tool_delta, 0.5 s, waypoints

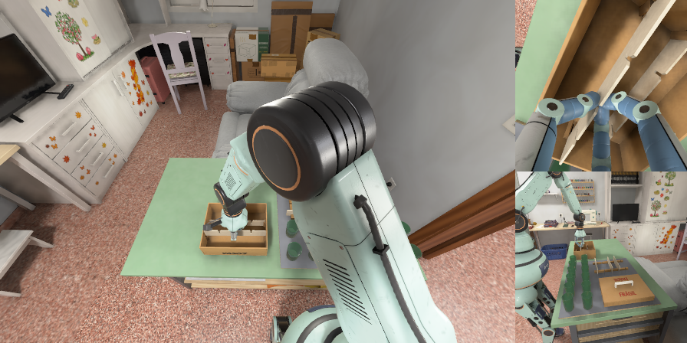R -82 683 282, -4 100 -4, 0 4 100, 0, tips 0 -9 146, 5 4 146, -6 4 145. Base. Camera 1567, 0 77 64, 100 0 0

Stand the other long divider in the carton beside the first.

R500502507500500500505t500515491i483490487m517489487 B500500500
